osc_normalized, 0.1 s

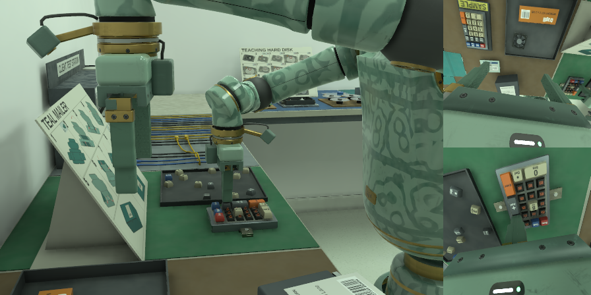R 454 -32 49, 1 0 -100, -11 99 0, 0. L 575 385 257, 0 0 -100, 0 -100 0, 110. Base. Camera 495 866 408, -3 -96 -27, -100 3 0

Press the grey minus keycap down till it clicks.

[-0.001, -0.002, -0.027, 0.000, 0.000, 0.000, 1.00, 0.000, 0.000, 0.000, 0.000, 0.000, 0.000, -1.00, 0.000, 0.000, 0.000]
